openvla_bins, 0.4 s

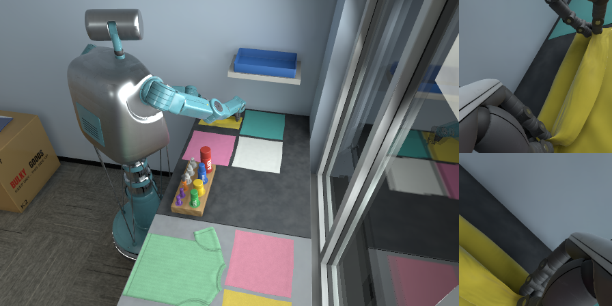R 50 -212 1949, 0 68 74, 19 -72 66, 0, tips 15 30 124, 21 44 123, 6 42 123. L -140 -235 1967, -2 73 68, -65 51 -56, 0, tips 16 -33 123, 21 -45 124, 4 -43 124. Base. Camera 1193, 2 -73 -68

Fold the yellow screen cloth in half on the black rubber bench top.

125 138 120 120 127 129 0 128 128 128 128 128 128 128 128 128 125 139 120 128 128 128 0 128 128 128 128 128 128 128 128 128 128 128 128
